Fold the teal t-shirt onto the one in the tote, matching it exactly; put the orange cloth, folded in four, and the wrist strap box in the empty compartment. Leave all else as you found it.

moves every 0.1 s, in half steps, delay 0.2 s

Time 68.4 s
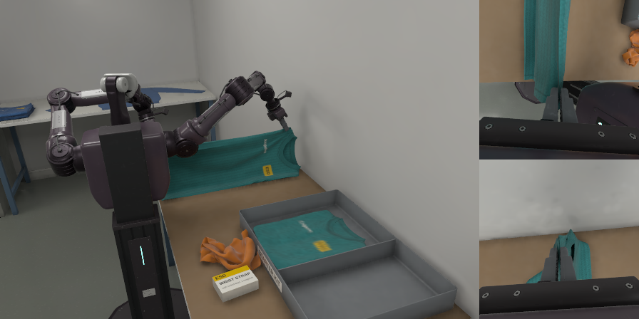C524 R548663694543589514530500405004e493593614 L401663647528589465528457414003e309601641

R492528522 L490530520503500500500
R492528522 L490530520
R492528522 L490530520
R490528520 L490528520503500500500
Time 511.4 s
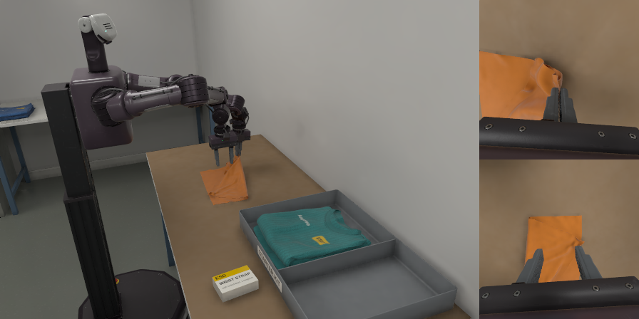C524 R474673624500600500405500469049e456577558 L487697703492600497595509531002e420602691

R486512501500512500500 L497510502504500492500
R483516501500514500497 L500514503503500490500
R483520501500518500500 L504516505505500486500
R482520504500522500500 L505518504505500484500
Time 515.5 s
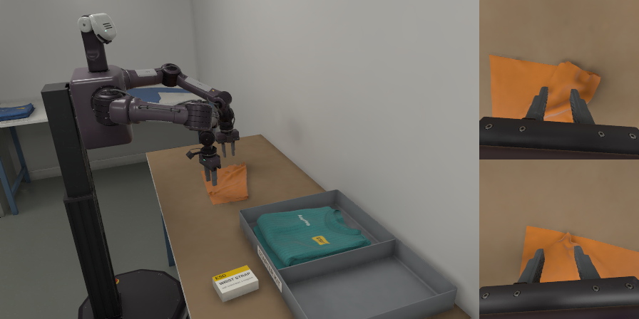C524 R458698631500600500446500584046e457600563 L475697701501600500595499531034e409594718

hold
hold
R496498501 L497500502500496500503
R495500504 L499500508500492500506
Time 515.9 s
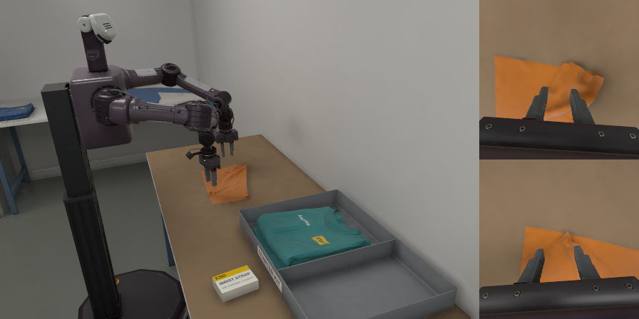C524 R458698631500600500447500585046e457600563 L474696701501600500595499531034e409593718

R494504505e501498512 L500504513500486500500
R495508506500500500503 L499510516500482500511
R496514508 L502520519501478502500
R495522506500500500504 L504528518501476502505
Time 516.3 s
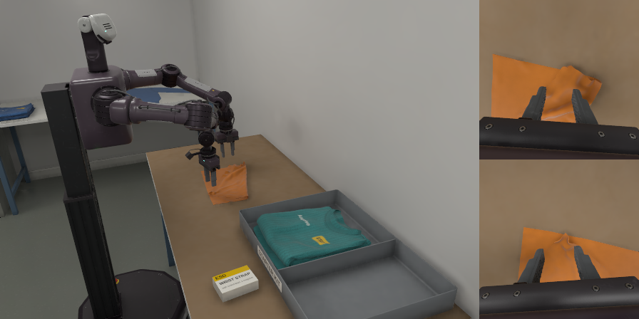C524 R457699632500600500447500585046e457600564 L474698703500600500592500539045e409594718

R495530504 L501534512500474500500
R495536504 L500538510500476500500
R495538504 L501540507500482500500
R496540501 L500542503500490500500
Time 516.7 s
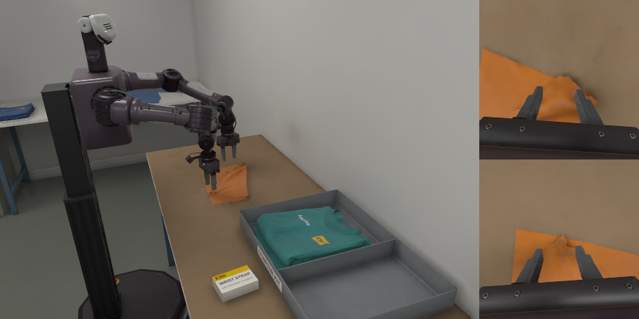C524 R456705633500600500447500585050e457603567 L475704707499600500583500555050e410600716

R497536500 L498536501500494500500
R497528500 L499528498
R499514498 L497514500502498499500
R499504498
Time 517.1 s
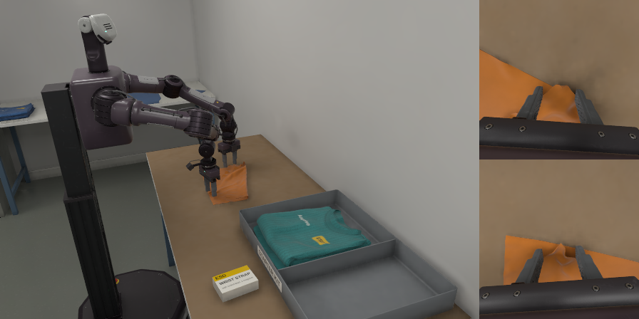C524 R456713634500600500447500585050e456608569 L476713708499600500579501562050e411606712

hold
hold
R499498498500500500490 L497498500500500500490
R499498498500500500490 L496498498500500500490
R499498498500500500490 L496498498500500500490
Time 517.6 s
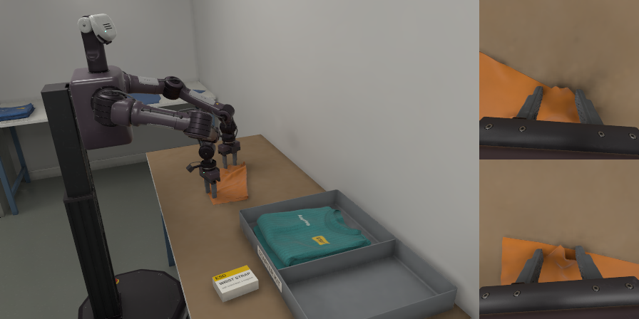C524 R456715634500600500447500585050e455609569 L476715708499600500579500562050e411608711

hold
hold
hold
R497498500500500500490 L496498498500500500490
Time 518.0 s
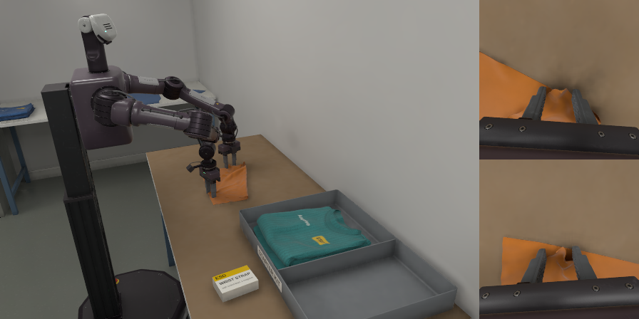C524 R456714634500600500447500585040e455609569 L476715708499600500579501562040e411608711

R497498500500500500490 L496498498500500500490
R499498498500500500503 L496498498500500500490
hold
L496498498500500500503
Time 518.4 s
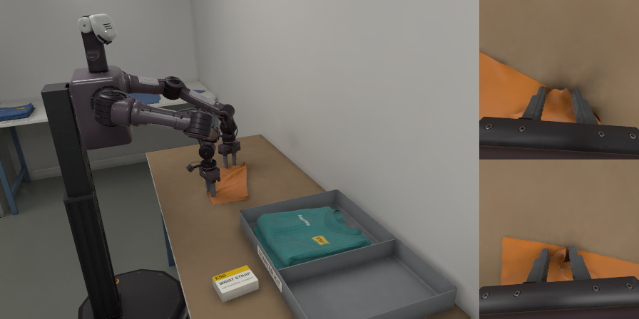C524 R456714634500600500447500585030e455609569 L476715708499600500579501562035e411608711

hold
R497500500500500500490 L496498498500500500493
R497500500500500500490
R497498500500500500490 L496498501500500500493
L496498501500500500490
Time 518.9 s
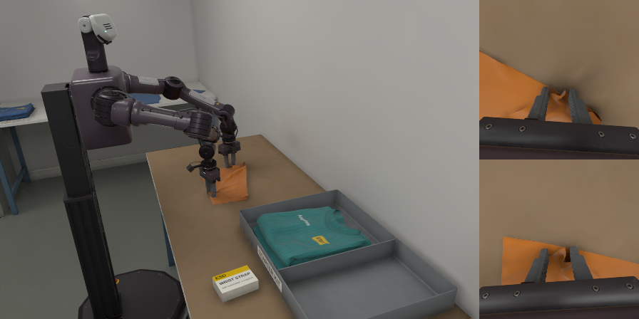C524 R456714634500600500447500585033e455609569 L476715708499600500579501562030e411608711

L496498498500500500490
L496498498
R499500498500498500490 L496498498500500500490
R499500498500500500490 L496498498500500500490
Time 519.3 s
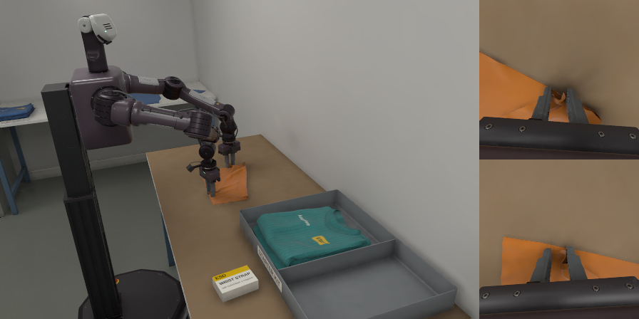C524 R456714634500600500447500585023e455609569 L476715708499600500579501562023e411608711

R499498498500500500504 L496498498500500497490
hold
L497498500500500500500
L497498500500500500495
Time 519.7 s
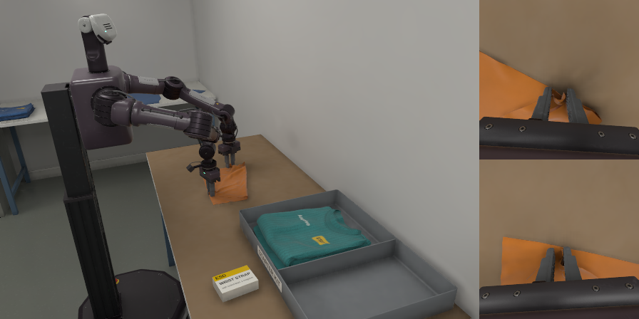C524 R456714634500600500446500584013e455609569 L476715708500600500579500562023e411608711

L496498498500500500504
hold
hold
hold
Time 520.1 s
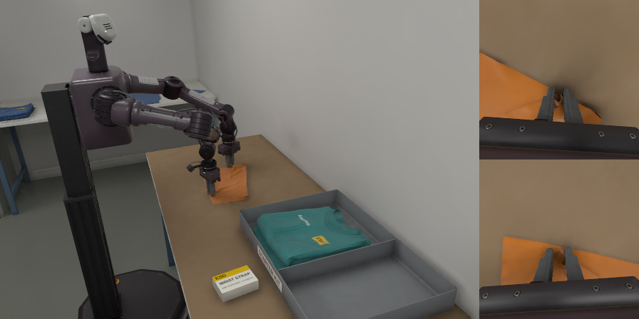C524 R456714634500600500446500584017e455609569 L476715708500600500579500562013e411608712

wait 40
R497500500502500499492 L497498500500500500492
hold
R499498498
hold
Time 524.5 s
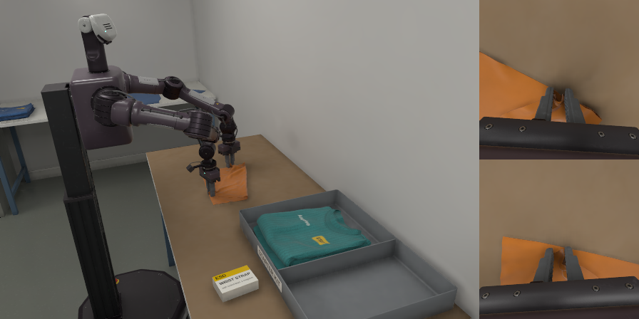C524 R456715634500600500446500584017e455609569 L476715708500600500579500562017e411608711

hold
hold
R499500498500500500495 L496498498500500500495
hold
hold
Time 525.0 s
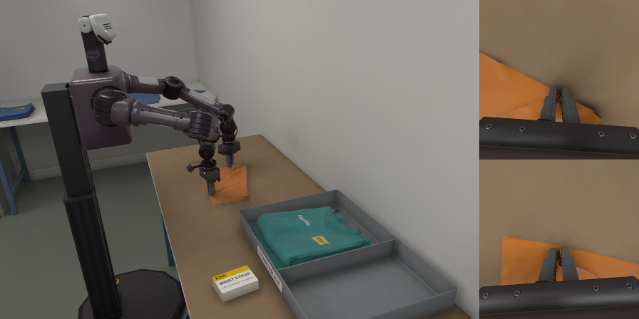C524 R456714634500600500446500584008e455609569 L476715708500600500579500562008e411608711

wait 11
L496498498
hold
hold
R505490496500498500500e502488506 L497488492500498500500
R512480493500494500500 L499480486500494500500
R520470490500490500500 L501470482502492499500
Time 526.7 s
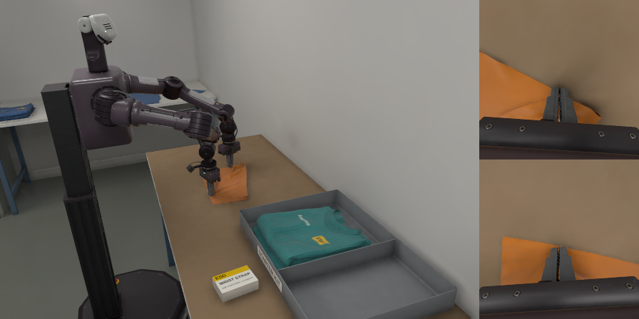C524 R456714634500600500446500584002e455609569 L476714707499600500578501562003e411608711

R528464484499488498500 L500462477502490499500
R535454480500486500500 L500450480500486500500
R540446479500482500500 L496444485500484500500
R540442479498480501500 L493442491500484500500
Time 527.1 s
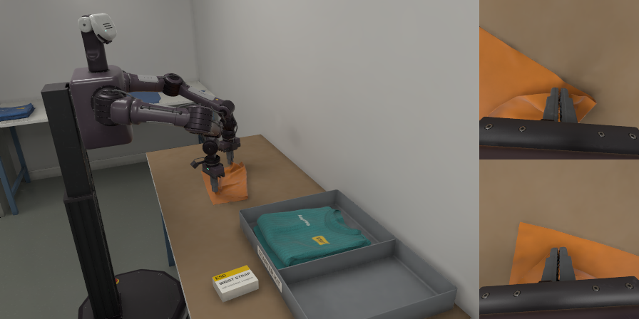C524 R462707631500600500440500580002e456604567 L477707703500600500574500567003e411605713

R540442479498478501500 L489442496500482500500e495468514
R541442478500478500500 L487442500500482500500
R542444480499478498500 L486444501498484501500
R545446486499478498500e500462500 L483448498498486501500e493470511
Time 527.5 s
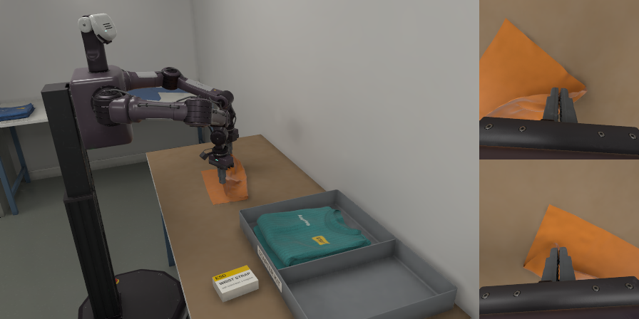C524 R471695627500600500428500569002e457596562 L476695702501600501564499577003e409598718

R547450492500480500500e501464507 L482450496500486500500e494464512
R546458494500484500500 L478458497501488502500e495462506
R542466498500488500500 L478466497501490502500e495468504
R533476500500490500500 L482476496500492500500e495480504
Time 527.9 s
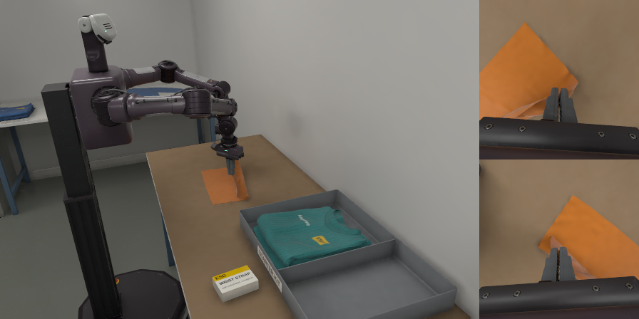C524 R482684624500600500418500557002e457588560 L473684702501600500555500583003e406590722

R521484501 L486484498e497492502
R511490501499496498500 L490490500500498500500
hold
hold
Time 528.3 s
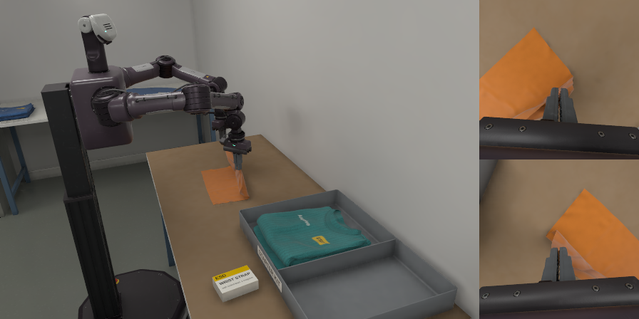C524 R489679624500600500415500552002e457584562 L470679701500600500552500586003e404585725

hold
hold
hold
R498500497
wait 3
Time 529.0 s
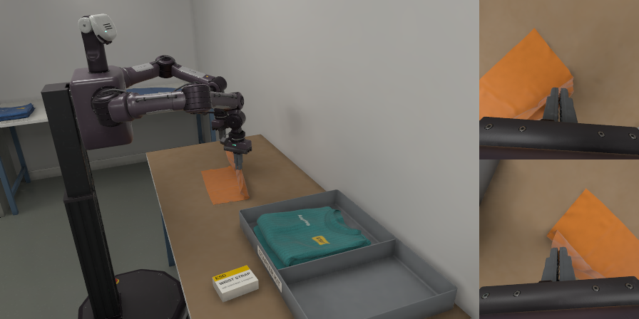C524 R489679624500600499414500551002e457584562 L469679701500600500551500586003e403585725

R507498499 L506498501
R520496502 L515496503
R533494507 L525496506
R544494511502500499500 L533494510
R557492514 L541494514
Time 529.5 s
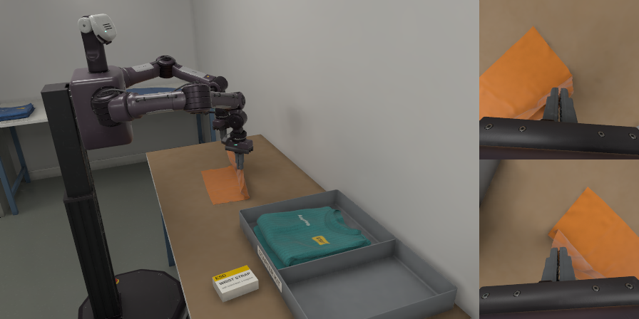C524 R491679625500600499414500551002e457584564 L471679701500600500551500586003e404585723

R564492514 L545492513500500500500
R558492513500500500500 L541492511
R549492510 L535494509
R536494507 L526494508
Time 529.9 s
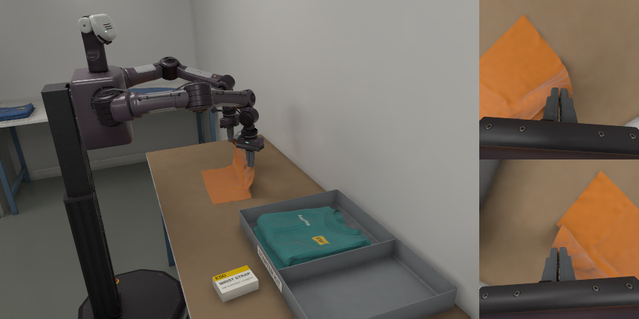C524 R504678628500600500414500551002e457585574 L481678704500600500551500586003e410586716

R524494504 L516494505
R508494501 L504496502
R499496498 L496498501
hold
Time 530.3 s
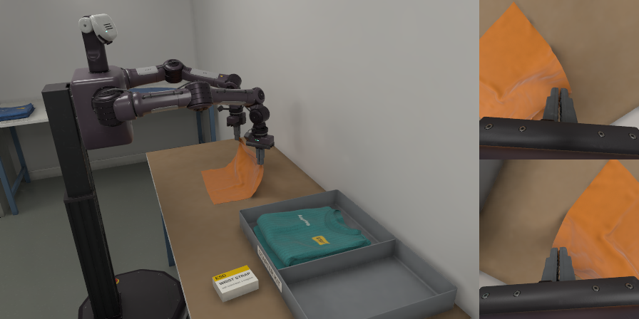C524 R513677630499600500414499551002e456588585 L488677706500600500551500586003e415588707

hold
hold
hold
hold
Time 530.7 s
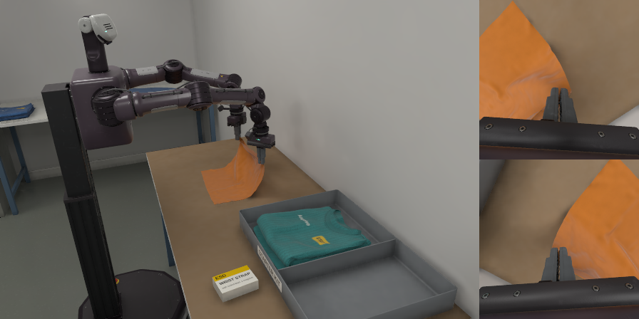C524 R513676630500600500414500551002e455588586 L488677706500600500551500586003e415588707

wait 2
R485500494 L490498497
R477500493 L485498497
R469500489 L479500496
R460500488 L472500494
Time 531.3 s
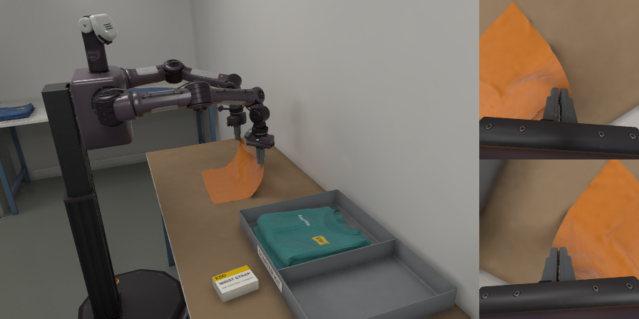C524 R512677630500600500414500551002e456588585 L488677706500600500551500586003e415588707

R453502486e505490461 L467502493500498500500
R448506485 L464504493
R446508486500500500500 L460506491
R447508488 L458508492
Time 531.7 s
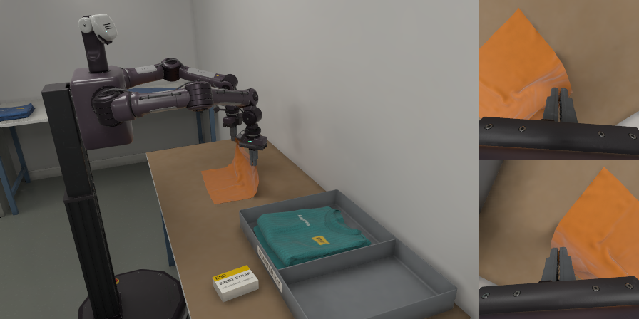C524 R504677628500600500414500551002e457585575 L482677704500600500551500586003e412586714

R449510487 L457512490
R449514487 L456514489
R449520487 L453518488e483502521
R452524487 L452522487
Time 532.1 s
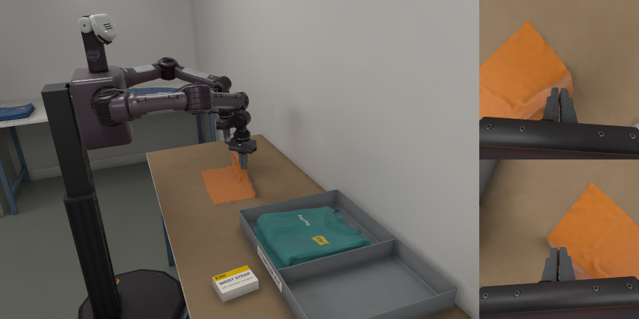C524 R493680625500600500414500551002e457585565 L474680702500600500551500586003e406587721

R455526487 L450526488
R456528489 L453530488
R459530489 L457532490
R460532488 L460532491
